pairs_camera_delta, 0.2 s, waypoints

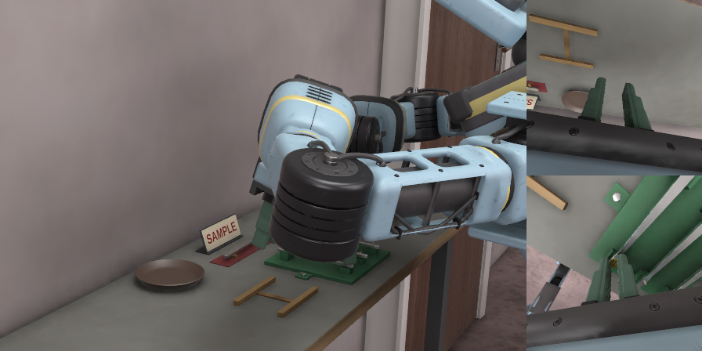R 143 135 1490, -2 96 27, -34 -27 90, 11. L 5 88 1270, -29 88 36, -50 18 -85, 24. Base. Camera 570, 3 -96 -27

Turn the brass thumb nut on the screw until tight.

R: position x=+0 y=+4 z=+1 rotation rx=-0.8 ry=+27.9 rz=+7.8 grip=-10 | L: position x=-1 y=+0 z=+0 | base forward=+0 left=+0 turn_left=+0.0
